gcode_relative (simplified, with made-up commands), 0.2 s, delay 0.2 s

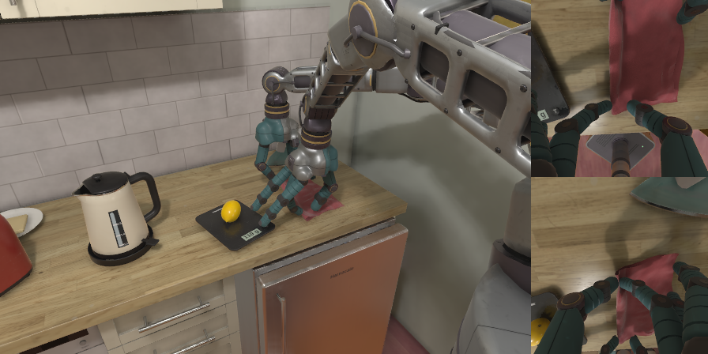R 624 -727 51, 1 0 -100, -78 -63 0, 0, tips 0 -16 232, 37 124 232, 0 11 235, -37 124 232. L 482 -572 42, 9 -10 -99, -77 -63 0, 31, tips 0 31 231, 37 -164 207, 0 -28 234, -37 -164 206. Camera 327 312 640, 28 -83 -48, -95 -30 -3

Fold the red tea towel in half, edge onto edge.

T2 G91 G1 X-3.0 Y-9.9 Z26.7 A-0.4 B-0.5 C0.0 S31.0
